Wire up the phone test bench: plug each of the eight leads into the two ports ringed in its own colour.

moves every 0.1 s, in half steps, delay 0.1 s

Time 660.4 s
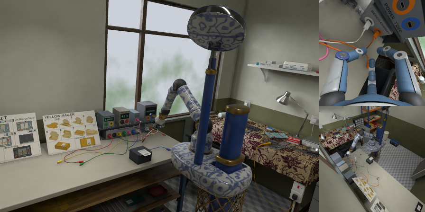C515 R510681752477575562569467565028t500478647i519511647m481511647e542572663

R511500503490536496500
R510502504492536497500
R510504504493536499500
R510506504493536499500
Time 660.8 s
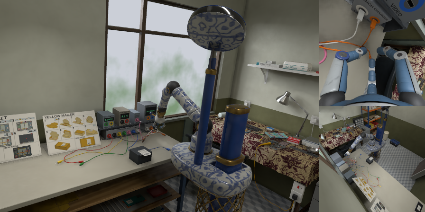C515 R514681752496582557584472547028t500478647i519511647m481511647e530577656

R508506503494536500500
R507506504494536500500
R508506506494534500500
R510506504494534500500
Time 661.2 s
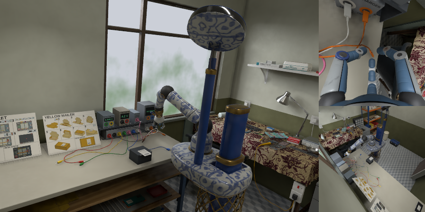C515 R516683752509585552593474527028t500478647i519511647m481511647e521586653

R510504504493536501500
R510504504494536503500
R510506504494534503500
R510508504494534503500
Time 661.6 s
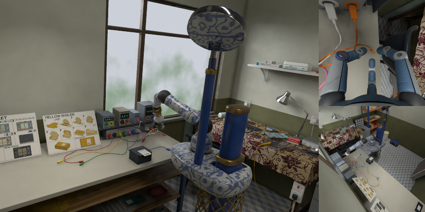C515 R519684753520588544597476503028t500478647i519511647m481511647e517594654

R511506506493536504500
R510506504494536506500
R511506506494536506500
R510506504496534504500
